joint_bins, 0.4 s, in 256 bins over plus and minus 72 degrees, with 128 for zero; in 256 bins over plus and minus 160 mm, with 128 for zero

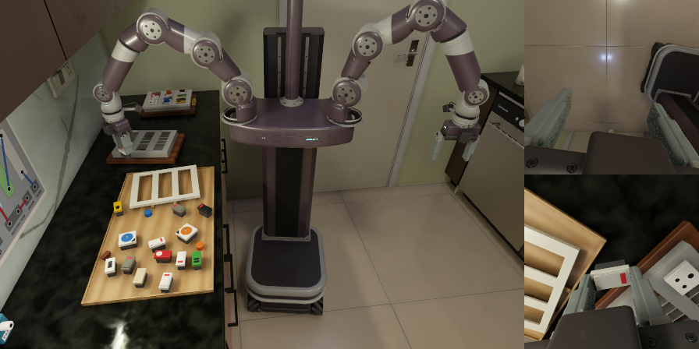R joints 80 34 16 91 0 39 -44, 133 -610 113, 0 1 -100, -59 -81 -1, 44. L joints 70 15 29 102 0 35 -70, 180 525 138, 0 0 -100, 0 -100 0, 94. Torso joints 756. Base. Camera 1131 -27 770, -79 -6 -61, -6 100 -2

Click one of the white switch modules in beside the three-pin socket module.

148 138 124 115 128 137 64 93 128 128 128 128 128 128 128 255 128 128 128 128
